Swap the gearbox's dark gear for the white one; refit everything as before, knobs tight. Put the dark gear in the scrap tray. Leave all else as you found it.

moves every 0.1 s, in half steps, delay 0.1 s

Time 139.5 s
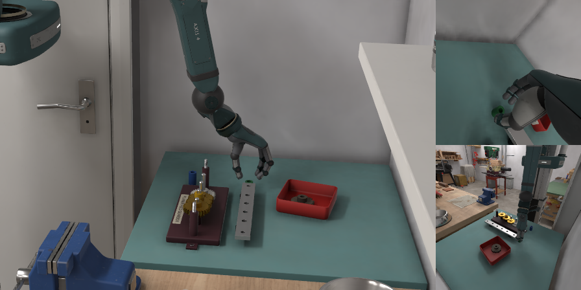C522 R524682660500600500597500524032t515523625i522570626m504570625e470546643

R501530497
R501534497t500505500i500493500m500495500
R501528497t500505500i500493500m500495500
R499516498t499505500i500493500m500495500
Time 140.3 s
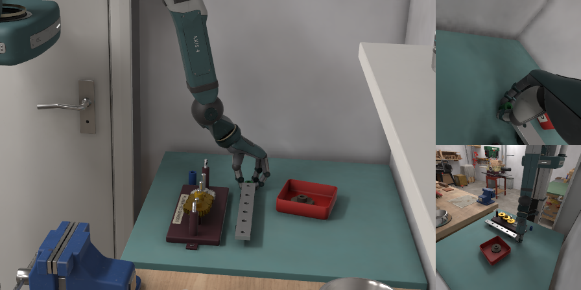C522 R524689660501600500597500524012t515531625i521557626m504560626e470553643

Rt502515495i499493497m501498498
Rt501515495i499491496m500496497
R500498500i499490497m500494498
R500484500i499489496
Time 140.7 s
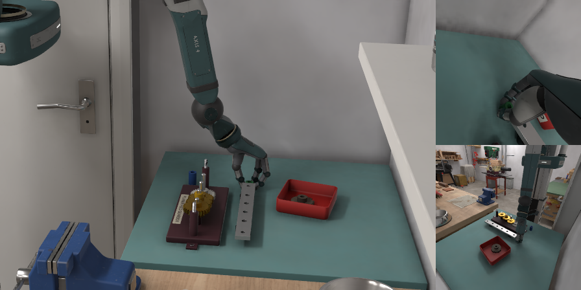C522 R524689660500600500597500524010t515534624i521557626m504561625e470553643

R499466498
R495438491500502500500i499490496
R486418483501504502500
R467416463501506502500t502513496i500492497
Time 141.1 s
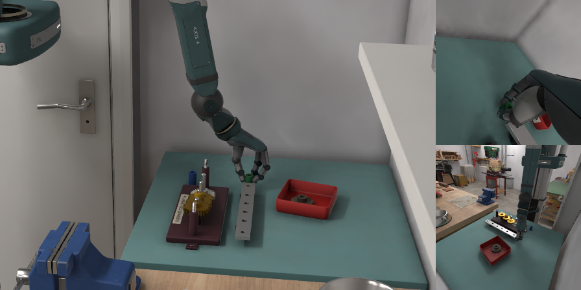C522 R524682659501600500597499524010t515533624i521556626m504560626e470546642

R446430443500510500500t502514496i499491497
R432454426500512500500i499492497
R426476416498514501500t500511496i500497499m501491496
R422492413499516503500t500508497i500495498m500497499
